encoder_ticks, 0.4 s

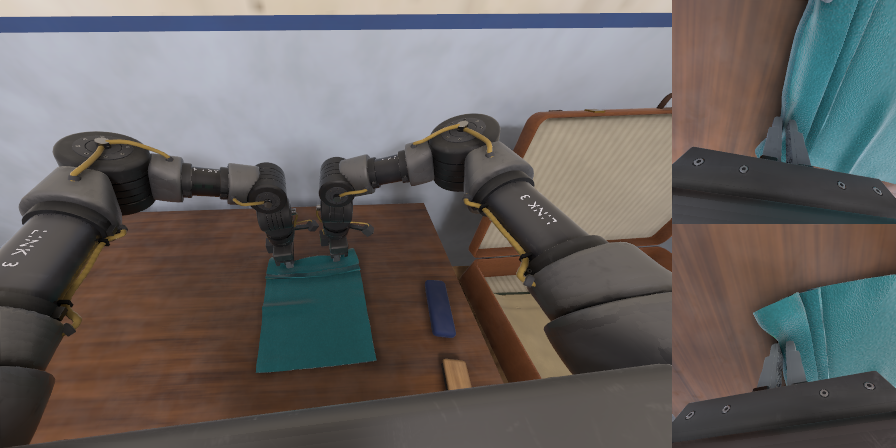R joints 91 4 -112 88 -67 2 81, 507 -46 147, 0 0 -100, -100 -5 0, 8. L joints 91 11 -112 96 -68 -1 87, 498 96 147, 0 0 -100, -100 -5 0, 7. Torso joints 697. Base. Head -6 49. Camera 127 -7 730, 66 -7 -75, -10 -100 0
3088,2093,768,3053,1281,2069,2975,8,3088,2178,771,3138,1274,2040,3038,7,697,0,0,2048,1983,2603

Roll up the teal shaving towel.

3090,2090,767,3037,1280,2079,2962,7,3089,2175,770,3119,1274,2048,3024,6,696,0,0,2048,1983,2603
